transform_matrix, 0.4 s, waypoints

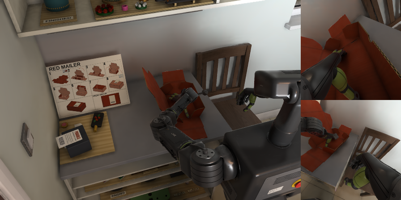R 412 -186 932, -2 36 -93, 100 0 -2, 38, tips 15 21 124, 21 74 125, 4 73 125, -13 74 122, -28 76 109. L 638 41 777, 1 1 -100, -100 -5 -1, 96, tips 15 37 106, 21 -130 107, 4 -132 107, -13 -131 105, -30 -124 85. Base. Camera -335 487 1794, 72 -19 -66, -29 -96 -3
right matrix: 0.008 1.000 -0.019 0.412 0.931 -0.001 0.364 -0.186 0.364 -0.021 -0.931 0.932; gripper: 0.038; thumb: 0.015 0.021 0.124; index: 0.021 0.074 0.125; middle: 0.004 0.073 0.125; ring: -0.013 0.074 0.122; little: -0.028 0.076 0.109
left matrix: 0.054 -0.998 0.011 0.638 -0.999 -0.054 0.007 0.041 -0.006 -0.011 -1.000 0.777; gripper: 0.096; thumb: 0.015 0.037 0.106; index: 0.021 -0.130 0.107; middle: 0.004 -0.132 0.107; ring: -0.013 -0.131 0.105; little: -0.030 -0.124 0.085
base: 0.000 0.000 0.000

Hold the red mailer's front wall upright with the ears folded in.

right matrix: 0.009 1.000 -0.020 0.413 0.932 -0.001 0.363 -0.186 0.363 -0.022 -0.931 0.931; ring: -0.012 0.074 0.121
left matrix: -0.085 -0.996 -0.001 0.622 -0.996 0.085 0.007 0.044 -0.007 0.002 -1.000 0.767; thumb: 0.015 0.036 0.106; middle: 0.005 -0.124 0.112; ring: -0.013 -0.131 0.104; little: -0.030 -0.125 0.084
